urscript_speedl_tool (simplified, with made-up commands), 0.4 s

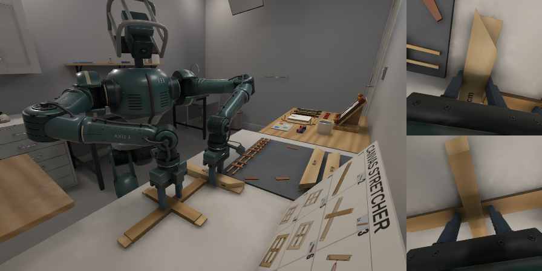R -99 396 485, 0 100 0, 59 0 81, 56. L 49 402 615, -1 100 1, -57 0 -82, 44. Base. Camera 422, 0 35 94, 100 0 0

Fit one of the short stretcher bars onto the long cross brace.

right: speedl(in_tool([0.000, 0.000, 0.000, 0.00, 0.00, 0.00]), a=5)
right: rq_move(125)
left: speedl(in_tool([0.000, 0.007, -0.002, 0.00, 0.00, 0.03]), a=5)
left: rq_move(177)
set_base([0.000, 0.000, 0.000])
